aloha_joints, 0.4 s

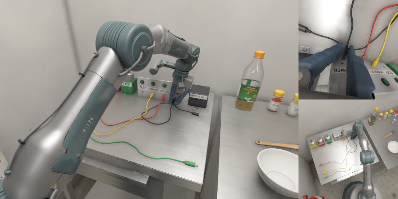R joints 34 45 66 12 71 -19, 614 -342 35, 8 18 -98, 32 93 20, 10. Torso joints 95. Base. Camera -136 -248 481, 86 2 -50, 2 -100 0
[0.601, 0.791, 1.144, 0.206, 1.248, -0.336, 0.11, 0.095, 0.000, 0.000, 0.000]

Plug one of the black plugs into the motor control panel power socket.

[0.598, 0.788, 1.149, 0.206, 1.246, -0.333, 0.00, 0.095, 0.000, 0.000, 0.000]
